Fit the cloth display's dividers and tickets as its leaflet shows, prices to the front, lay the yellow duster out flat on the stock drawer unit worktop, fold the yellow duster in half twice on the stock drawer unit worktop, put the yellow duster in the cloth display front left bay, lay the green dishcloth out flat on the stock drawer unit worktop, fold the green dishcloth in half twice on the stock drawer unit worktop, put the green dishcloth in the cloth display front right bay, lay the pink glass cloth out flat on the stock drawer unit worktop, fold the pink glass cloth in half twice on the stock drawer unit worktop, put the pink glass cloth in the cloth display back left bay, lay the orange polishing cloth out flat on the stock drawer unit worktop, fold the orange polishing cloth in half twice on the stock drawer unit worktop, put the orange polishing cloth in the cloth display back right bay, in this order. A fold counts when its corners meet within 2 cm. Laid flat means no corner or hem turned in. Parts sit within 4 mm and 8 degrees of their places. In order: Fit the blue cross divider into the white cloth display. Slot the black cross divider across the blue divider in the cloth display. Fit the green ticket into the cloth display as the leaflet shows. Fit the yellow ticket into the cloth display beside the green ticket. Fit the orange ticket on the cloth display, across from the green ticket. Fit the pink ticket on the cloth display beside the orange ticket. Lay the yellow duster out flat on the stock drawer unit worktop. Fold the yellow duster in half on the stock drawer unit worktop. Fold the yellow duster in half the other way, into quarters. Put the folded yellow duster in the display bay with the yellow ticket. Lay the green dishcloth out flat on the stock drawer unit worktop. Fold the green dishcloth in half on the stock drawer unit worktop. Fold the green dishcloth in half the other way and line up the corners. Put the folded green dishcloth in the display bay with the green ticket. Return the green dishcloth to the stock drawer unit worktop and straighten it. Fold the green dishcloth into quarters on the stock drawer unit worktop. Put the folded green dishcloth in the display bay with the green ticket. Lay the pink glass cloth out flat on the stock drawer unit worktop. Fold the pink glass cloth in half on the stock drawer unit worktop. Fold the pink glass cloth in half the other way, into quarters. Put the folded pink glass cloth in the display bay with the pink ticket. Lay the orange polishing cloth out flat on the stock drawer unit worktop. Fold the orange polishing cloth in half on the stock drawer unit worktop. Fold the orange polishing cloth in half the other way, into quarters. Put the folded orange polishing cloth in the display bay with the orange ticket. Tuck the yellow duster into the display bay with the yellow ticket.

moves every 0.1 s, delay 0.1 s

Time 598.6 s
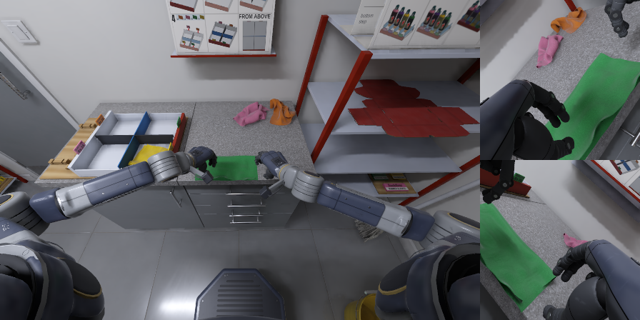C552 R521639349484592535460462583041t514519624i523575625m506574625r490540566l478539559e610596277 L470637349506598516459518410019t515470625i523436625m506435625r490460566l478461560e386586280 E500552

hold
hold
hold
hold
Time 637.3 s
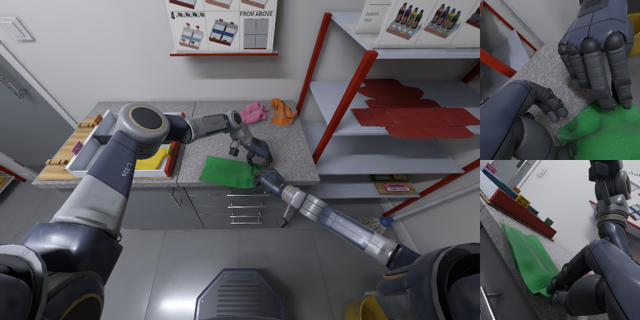C552 R516654341454576546443435551000t512537626i522544623m506548624r490543556l478541551e607610253 L519653362500600500401500511031t516476624i523430625m506430625r490460566l479461560e448565317 E500552

L500505499t500491498i500505499m500505499r500500499l500500499
L500503498t499504501i500499501m500499501r500499500l501500500
Lr500499500
hold
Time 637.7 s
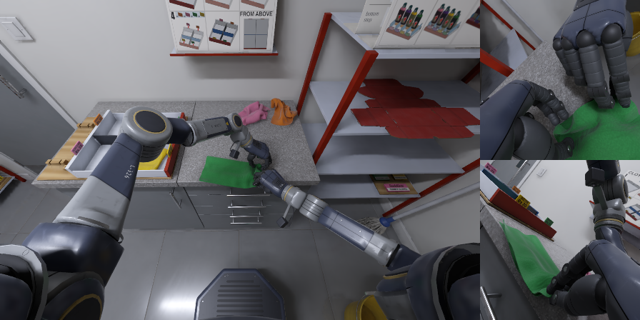C552 R516654341454576546443435551000t512537626i522544623m506548624r490543556l478541551e607610253 L519654362500600500401500511029t515474624i524431626m506431625r490459566l479461559e449566317 E500552

Li500499500m500499500
hold
Lr500501500
L499500499
L499502499
L499502499
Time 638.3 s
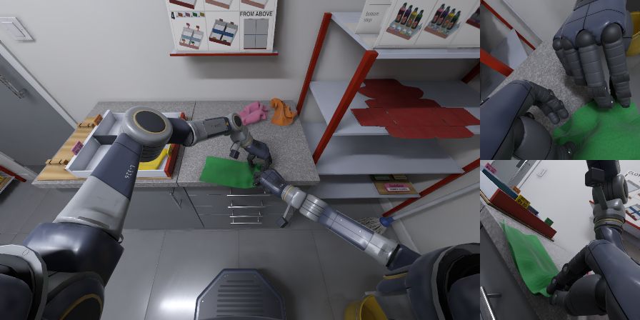C552 R516654341454576546443435551000t512537626i522544623m506548624r490543556l478541551e607610253 L519655362500600500401500511031t515476624i524430626m506430625r490460566l479461559e449567317 E500552

L499502499t500497500i500503500m500503500
L499503498t501495499i500503499m500503499
Lt500497500i500502500m500502500
Lt501494499i500503499m500503499
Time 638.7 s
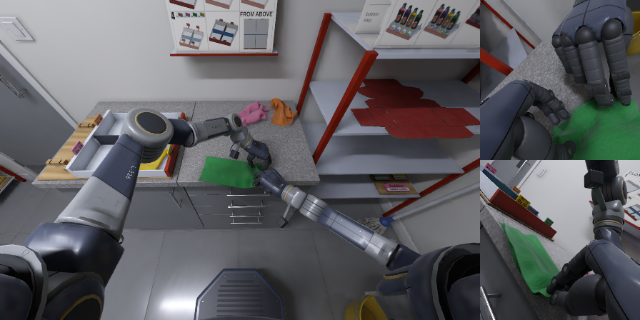C552 R516654341454576546443435551000t512537626i522544623m506548624r490543556l478541551e607610254 L519655362500600500401500511026t515474624i523433625m506432625r490460566l479461559e449567317 E500552

L500502498t501488497i499506499m500506498r500500497l500500498
Lt502482495i499509498m500508497
Lm500507498r500500497l500500497
Lt501490497i500506499m499505499r500500497
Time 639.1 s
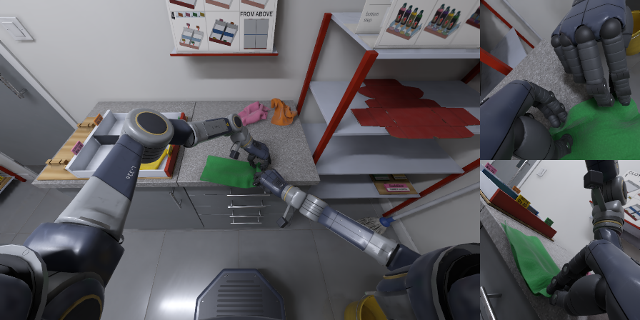C552 R516654341454576546443435551000t512537626i522544623m506548624r490543556l478541551e607610253 L519656362500600500401500511011t516464621i523438624m506438623r490460564l479461558e450567317 E500552

L499501498t500493498i500505499m499504499r500500497l501499498
L499502498t500495499m500503500r500500497l501499498
Lt500499500i500503499m500502500r500500497l500499498
L499502499t500503502i500501500m500500501l500500498
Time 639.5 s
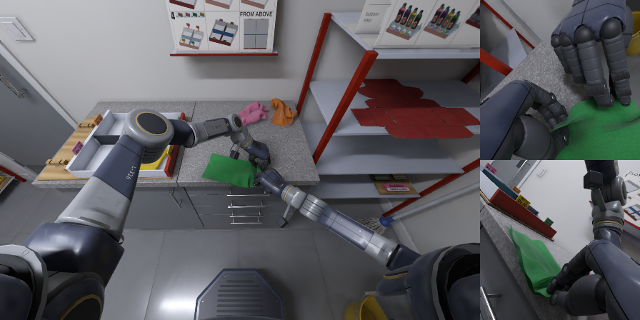C552 R516654341454576546443435551000t512537626i522544623m506548624r490543556l478541551e607610253 L519656362500600500401500511000t516457620i523442624m506442623r490460560l479460555e450568317 E500552

Lt499505503i500500501r500499497l500500498
Lt499506503m500499501r500499499l500499498
Lt499504502m500500501r500498500l500499500
Lt499500500i500502500m500502500r499498500l500499500
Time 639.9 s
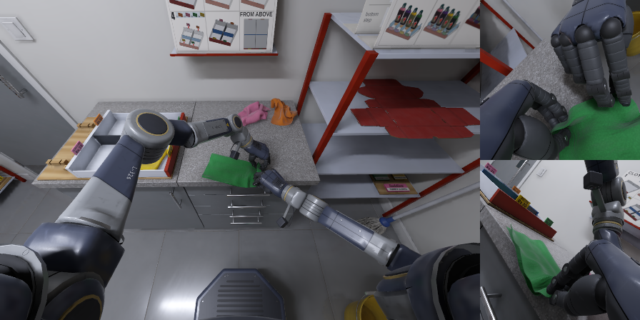C552 R516654341454576546443435551000t512537626i522544623m506548624r490543556l478541551e607610254 L519656362501600500401501511002t516459622i523443625m506442624r490458558l478459552e450568317 E500552

Lt500498499i500503499m500503499
Lt501492497i499506498m500506497
Lt501489496i499507497m500507497r500499499l500500499
hold
Lr500499498
Lt501489496
hold
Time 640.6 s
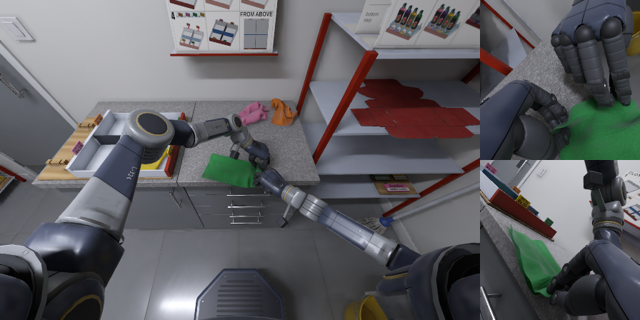C552 R516654341454576546443435551000t512537626i522544623m506548624r490543556l478541551e607610254 L519656362500600500401500511000t516458621i523443624m506444623r490457556l478458551e450568317 E500552

Li498507498
hold
L499502498
Lm500506498
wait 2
R500496500500500498500t507539480i496488494m499487492 L499498498500498499500t501486495i499509497m499507497
R501493500500499496500t507537483i496490495m499488493 L499494499500496499500
R503493503500497493500t506535484i497490495m499489494 L501493503500494498500t501485494i499509497
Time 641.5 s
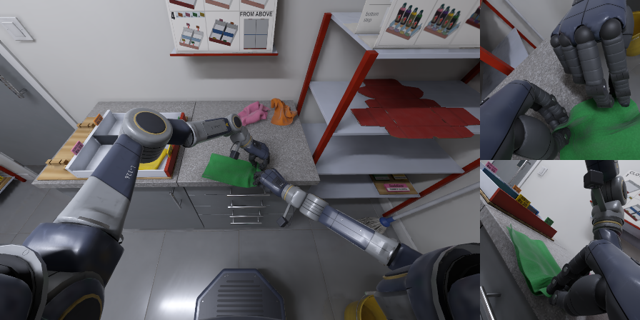C552 R516653341456577545441437550000t512537626i523544623m506548624r490543556l478541551e608608255 L519655362501600500400501508000t516458622i523444624m506445624r490457556l478458551e448566317 E500552

R505493506500496490500t506533485i497491495 L503493507500493498500m500507497
R506494508500495489500t506532486i497492496m499489495 L504495508500493498500i498510497
R507496509500494488500t506531487 L505497509500493498500t501485494m500507497
R507496509500494488500m499490495 L505498510500493498500i498510496
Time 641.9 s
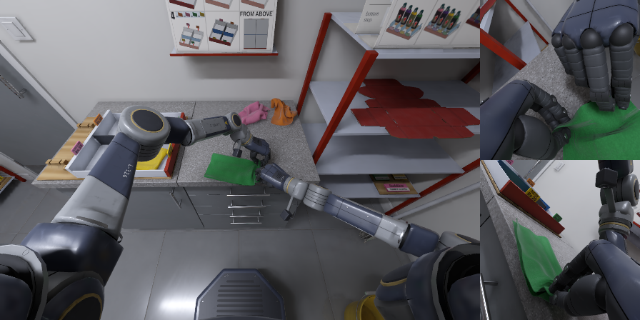C552 R519651345466584542428448545000t512538626i521546624m504548624r490543556l478541551e614596268 L521653366504600500400504498000t516458622i523445625m506446624r490457556l478458551e448566317 E500552

R507496508501495488500t506530488 L506498510501493499500t501484493i498510496m500508496
R509498508502494488500 L509498509501493499500t501483493
R510499508502493489500 L511499509500493499500
R512500509502493489500i498491496 L511500510500494500500i498511496
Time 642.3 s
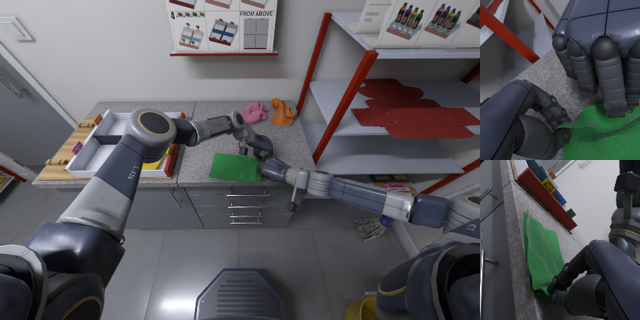C552 R523651349476588541417459538000t513538626i522545624m508549625r490543556l478541551e615584277 L525652370505600501401505488000t517458622i523445625m507446624r490457556l478458551e451567317 E500552

R511500509502494489500 L511501509501495500500
R509500507502495491500 L508500507501495500500
R505499504501496494500 L505499505m499509496
R502499501t505529488 L501499502500498500500
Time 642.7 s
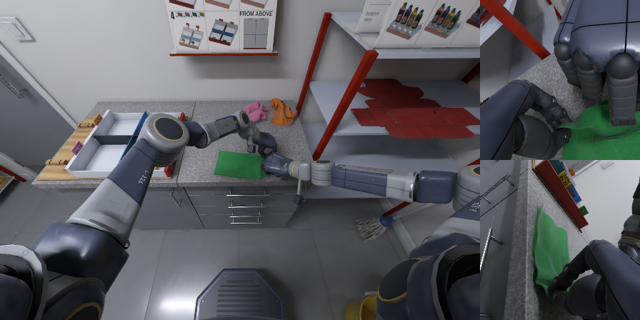C552 R528651353485590542409471529000t513538626i521546624m508549625r490543556l478541551e613570287 L529653374505600501402505481000t517458623i523445625m507446624r490457556l478458551e459570316 E500552

L499499499
L499499498
hold
hold
hold
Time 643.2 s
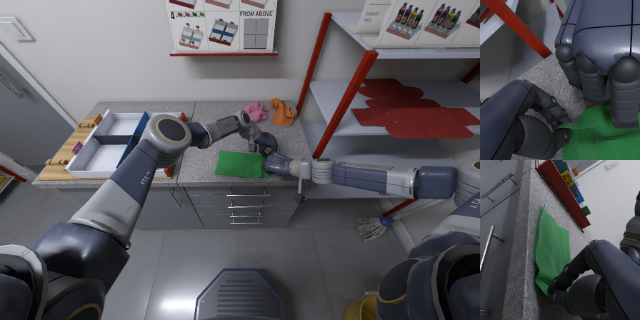C552 R529651353486590542408472529000t513538626i521546624m508549625r490543556l478541551e613569288 L529653375505600501402505480000t517458623i523445625m507446624r490457556l478458551e459570316 E500552

R498500499
hold
R498499499
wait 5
Re498496504
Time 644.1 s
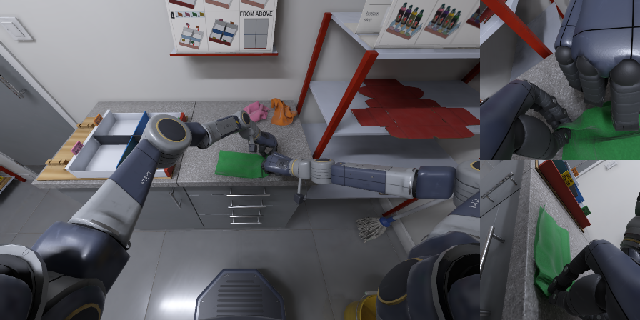C552 R528651353486590542408472529000t513538626i521546624m508549625r490543556l478541551e613569288 L529653375505600501402505480000t517458623i523445625m507446624r490457556l478458551e459570316 E500552

hold
Re497495505
hold
Re497494505
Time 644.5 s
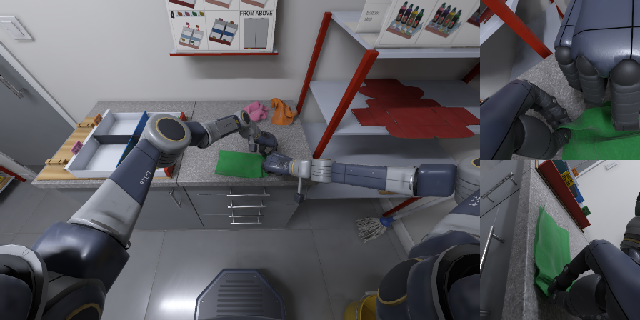C552 R528651353485590542408472529000t513538626i521546624m508549625r490543556l478541551e612568289 L529652375505600501402505480000t517458623i523445625m507446624r490457556l478458551e459570316 E500552

hold
Re496492506
Re495489508
Re494489509
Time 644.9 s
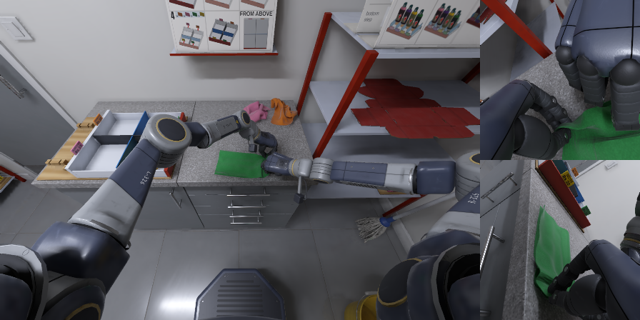C552 R528651353486590542408472529000t513538626i521546624m508549625r490543556l478541551e611565291 L529653375505600501402505480000t517458623i523445625m507446624r490457556l478458551e459571316 E500552

Re493487510
R497495499500500499500 L496495499
R494491498500500498500 L494491499500501499500
R491487499500500497500 L491485500
